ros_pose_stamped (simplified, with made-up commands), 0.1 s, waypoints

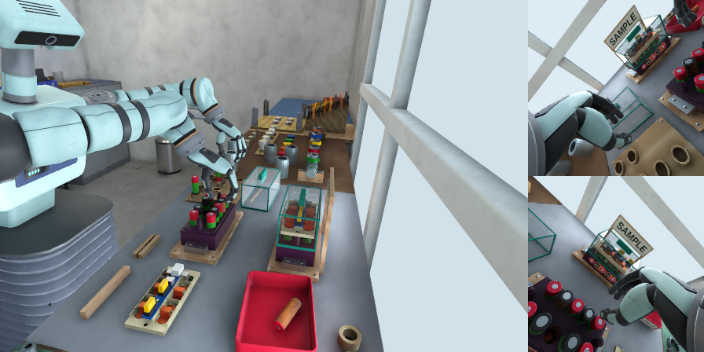R 587 -34 127, 1 7 -100, 100 -5 1, 26, tips 13 20 105, 20 58 105, 5 59 105. L 541 194 134, 0 0 -100, -100 0 0, 26, tips 12 -20 105, 20 -58 106, 5 -59 105. Base. Camera 785 -607 426, -16 91 -38, 98 19 5
right_pose: {position: {x: 0.5866, y: -0.0341, z: 0.1268}, orientation: {x: -0.725, y: -0.688, z: -0.028, w: 0.020}}
right_gripper: {position: 0.0259}
right_thumb: {thumb_x: 0.0128, thumb_y: 0.0200, thumb_z: 0.1048}
right_index: {index_x: 0.0199, index_y: 0.0583, index_z: 0.1053}
right_middle: {middle_x: 0.0053, middle_y: 0.0587, middle_z: 0.1050}
left_pose: {position: {x: 0.5408, y: 0.1943, z: 0.1343}, orientation: {x: 0.707, y: -0.707, z: 0.000, w: 0.001}}
left_gripper: {position: 0.0264}
left_thumb: {thumb_x: 0.0123, thumb_y: -0.0195, thumb_z: 0.1046}
left_index: {index_x: 0.0200, index_y: -0.0583, index_z: 0.1056}
left_middle: {middle_x: 0.0054, middle_y: -0.0587, middle_z: 0.1052}
base: {forward: 0.0000, left: 0.0000, turn_left: 0.000}

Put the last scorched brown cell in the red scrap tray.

right_pose: {position: {x: 0.5710, y: 0.0240, z: 0.1088}, orientation: {x: -0.714, y: -0.701, z: -0.005, w: 0.005}}
right_gripper: {position: 0.0257}
right_thumb: {thumb_x: 0.0128, thumb_y: 0.0196, thumb_z: 0.1048}
right_index: {index_x: 0.0199, index_y: 0.0583, index_z: 0.1052}
right_middle: {middle_x: 0.0053, middle_y: 0.0588, middle_z: 0.1050}
left_pose: {position: {x: 0.5408, y: 0.1943, z: 0.1343}, orientation: {x: 0.707, y: -0.707, z: -0.001, w: 0.001}}
left_gripper: {position: 0.0269}
left_thumb: {thumb_x: 0.0120, thumb_y: -0.0187, thumb_z: 0.1046}
left_index: {index_x: 0.0207, index_y: -0.0591, index_z: 0.1055}
left_middle: {middle_x: 0.0047, middle_y: -0.0592, middle_z: 0.1052}
base: {forward: 0.0005, left: -0.0001, turn_left: 0.000}
